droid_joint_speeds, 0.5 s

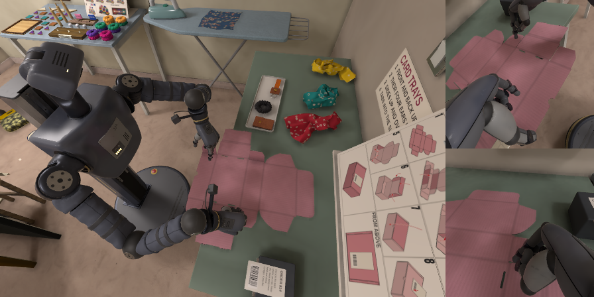R joints 42 16 -16 97 39 -88 46, 626 -111 846, -1 57 -82, 99 -10 -9, 0, tips 21 44 80, 17 48 124, 6 44 74, -10 40 66, -22 39 60. L joints 62 34 -43 122 72 -101 49, 434 75 896, -28 -12 -95, -86 47 19, 47, tips 15 -5 125, 15 -91 127, 6 -43 74, -10 -40 65, -22 -39 59. Torso joints 533. Base. Camera 678 -343 1605, -19 53 -83, 96 26 -6

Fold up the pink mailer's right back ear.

[0.03, -0.01, 0.20, -0.22, -0.10, -0.04, 0.40, 1.00, 0.000, 0.000, 0.000, 0.000, 0.000, 0.000, 0.000, 0.000, 0.000, 0.000, 0.000, 0.000, 0.000, 0.000, 0.000, -0.01, -0.06, -0.22, -0.04, -0.10, 0.08, 0.02, 0.49, 0.000, 0.009, -0.002, 0.000, -0.007, -0.003, 0.000, 0.000, 0.001, 0.000, 0.000, 0.001, 0.000, 0.000, 0.001, 0.001, 0.000, 0.000, 0.000]
